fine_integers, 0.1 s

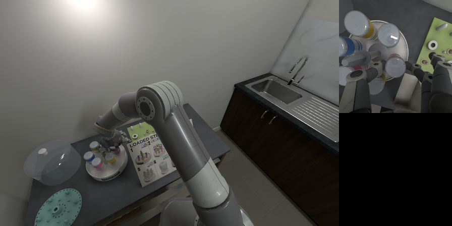R 490 494 151, 19 17 -97, 67 -74 0, 44, tips 0 -35 176, 30 95 177, 0 32 178, -30 94 176. Base. Camera 22 156 905, 71 -1 -70, -2 -100 0
49007,49430,15118,-28277,-10829,-3733,4355,0,-3492,17569,3034,9491,17659,0,3193,17761,-3034,9428,17623,0,0,0

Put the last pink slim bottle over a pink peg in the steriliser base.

48926,49484,14881,-28267,-10839,-3745,2888,0,-2546,17280,3034,9481,17666,0,1773,17360,-3034,9413,17628,20,0,4
